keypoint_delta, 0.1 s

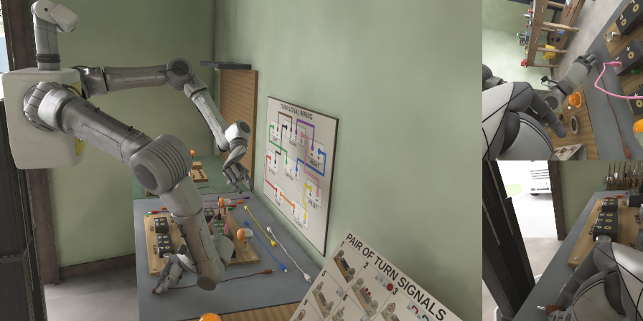R -217 663 978, -60 77 -21, -33 1 94, 0, tips 17 39 134, 17 62 135, 7 47 78, -11 44 69. L 25 442 1236, 52 71 -47, 67 0 74, 21, tips 14 -25 134, 17 -77 135, 7 -47 80, -11 -43 71. Base. Camera 680, 1 27 96, 100 -3 0

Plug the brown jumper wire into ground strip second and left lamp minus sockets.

R503484500501500501501500501t501513496i502487496m500500498r500500497 L500500500503499503497499497t500500500i499500500m499499500r500500500 B500500500
